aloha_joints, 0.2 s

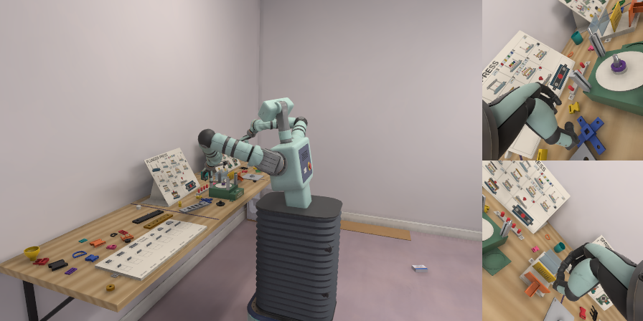R joints 48 114 -30 120 109 -63 53, 468 -385 251, 0 0 -100, 100 2 0, 0, tips 15 33 90, 17 42 91, 5 37 57. L joints 117 41 -110 102 75 -45 91, 539 -9 116, -2 -3 -100, -89 46 0, 24, tips 13 -14 91, 13 -64 92, 5 -37 62. Torso joints 190. Base. Camera -382 1666 687, 38 -90 -22, -92 -39 1
[2.049, 0.712, -1.913, 1.787, 1.316, -0.794, 1.590, 0.30, 0.013, -0.014, 0.091, 0.013, -0.064, 0.092, 0.005, -0.037, 0.062, 0.843, 1.993, -0.532, 2.094, 1.908, -1.091, 0.923, 0.00, 0.015, 0.033, 0.090, 0.017, 0.042, 0.091, 0.005, 0.037, 0.057, 0.190, 0.000, 0.000, 0.000]

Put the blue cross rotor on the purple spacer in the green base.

[1.982, 0.700, -1.931, 1.777, 1.212, -0.827, 1.670, 0.30, 0.013, -0.014, 0.091, 0.013, -0.064, 0.092, 0.005, -0.037, 0.062, 0.843, 1.993, -0.532, 2.093, 1.908, -1.091, 0.922, 0.00, 0.015, 0.035, 0.089, 0.016, 0.040, 0.090, 0.005, 0.037, 0.056, 0.190, 0.000, 0.000, 0.000]
